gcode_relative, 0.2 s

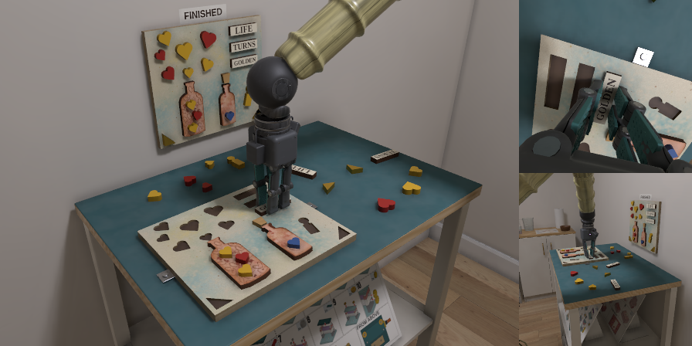R 649 62 34, 0 0 -100, -99 12 0, 19. Base. Camera 157 582 477, 63 -62 -47, -71 -70 -2

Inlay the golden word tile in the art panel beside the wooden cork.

G91 G1 X-0.5 Y0.2 Z-0.6 A0.0 B0.0 C0.0 S29.5
